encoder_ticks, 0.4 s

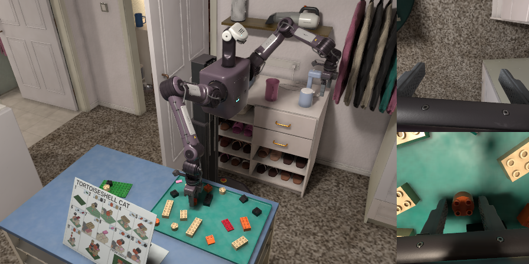R joints 9 125 -65 111 -31 18 82, 201 -565 864, 0 0 -100, -24 97 0, 46. L joints -29 147 32 89 -78 47 126, 492 322 1138, 0 0 -100, 0 100 0, 110. Torso joints 708. Base. Camera 883 -1458 2036, -48 67 -57, 82 57 -3
2156,3467,1308,3309,1692,2248,2982,46,1713,3722,2413,3065,1164,2584,3477,110,708,0,0,2048

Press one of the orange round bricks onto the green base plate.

2158,3470,1305,3311,1694,2247,2983,6,1713,3722,2413,3065,1164,2584,3477,110,708,0,0,2048
